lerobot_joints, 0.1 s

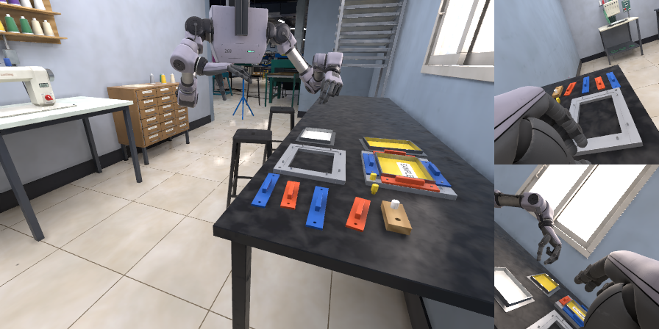R joints 21 10 117 78 -92 -40, 487 -92 1034, 11 55 -83, 17 81 56, 96, tips 15 -12 123, 26 105 124, 5 106 125, -16 106 122, -40 102 103. L joints -1 42 130 51 -67 20, 471 286 982, 11 -33 -94, -95 24 -20, 14, tips 15 -32 125, 22 -61 126, 5 -61 125, -11 -40 67, -27 -37 60. Torso joints 450. Base. Camera 1422 -256 1132, -89 20 -40, 21 98 2
{"right_j1.pos": 20.8, "right_j2.pos": 10.4, "right_j3.pos": 117.4, "right_j4.pos": 78.2, "right_j5.pos": -92.0, "right_j6.pos": -39.8, "right_grip.pos": 100, "right_thumb_x.pos": 15.0, "right_thumb_y.pos": -12.1, "right_thumb_z.pos": 123.1, "right_index_x.pos": 25.9, "right_index_y.pos": 105.4, "right_index_z.pos": 124.4, "right_middle_x.pos": 5.0, "right_middle_y.pos": 106.3, "right_middle_z.pos": 125.3, "right_ring_x.pos": -16.1, "right_ring_y.pos": 106.2, "right_ring_z.pos": 121.7, "right_little_x.pos": -39.7, "right_little_y.pos": 102.0, "right_little_z.pos": 103.2, "left_j1.pos": -1.2, "left_j2.pos": 42.1, "left_j3.pos": 130.3, "left_j4.pos": 51.2, "left_j5.pos": -66.8, "left_j6.pos": 19.7, "left_grip.pos": 15, "left_thumb_x.pos": 15.1, "left_thumb_y.pos": -32.0, "left_thumb_z.pos": 124.7, "left_index_x.pos": 21.7, "left_index_y.pos": -61.5, "left_index_z.pos": 125.6, "left_middle_x.pos": 5.0, "left_middle_y.pos": -60.9, "left_middle_z.pos": 125.4, "left_ring_x.pos": -11.3, "left_ring_y.pos": -40.0, "left_ring_z.pos": 66.7, "left_little_x.pos": -27.0, "left_little_y.pos": -37.4, "left_little_z.pos": 60.0, "t1.pos": 450.1, "forward.pos": 0.0, "left.pos": 0.0, "turn_left.pos": 0.0}

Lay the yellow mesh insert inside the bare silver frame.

{"right_j1.pos": 20.7, "right_j2.pos": 10.3, "right_j3.pos": 117.4, "right_j4.pos": 78.2, "right_j5.pos": -92.0, "right_j6.pos": -39.9, "right_grip.pos": 100, "right_thumb_x.pos": 15.0, "right_thumb_y.pos": -12.0, "right_thumb_z.pos": 123.1, "right_index_x.pos": 25.9, "right_index_y.pos": 105.4, "right_index_z.pos": 124.4, "right_middle_x.pos": 5.0, "right_middle_y.pos": 106.3, "right_middle_z.pos": 125.3, "right_ring_x.pos": -16.1, "right_ring_y.pos": 106.2, "right_ring_z.pos": 121.8, "right_little_x.pos": -39.7, "right_little_y.pos": 102.0, "right_little_z.pos": 103.2, "left_j1.pos": -1.5, "left_j2.pos": 43.6, "left_j3.pos": 129.4, "left_j4.pos": 52.3, "left_j5.pos": -65.2, "left_j6.pos": 19.1, "left_grip.pos": 15, "left_thumb_x.pos": 15.2, "left_thumb_y.pos": -32.0, "left_thumb_z.pos": 124.7, "left_index_x.pos": 21.8, "left_index_y.pos": -61.2, "left_index_z.pos": 125.9, "left_middle_x.pos": 5.0, "left_middle_y.pos": -61.1, "left_middle_z.pos": 125.5, "left_ring_x.pos": -11.3, "left_ring_y.pos": -40.8, "left_ring_z.pos": 66.1, "left_little_x.pos": -27.0, "left_little_y.pos": -37.6, "left_little_z.pos": 59.5, "t1.pos": 450.2, "forward.pos": 0.1, "left.pos": 0.0, "turn_left.pos": 0.0}
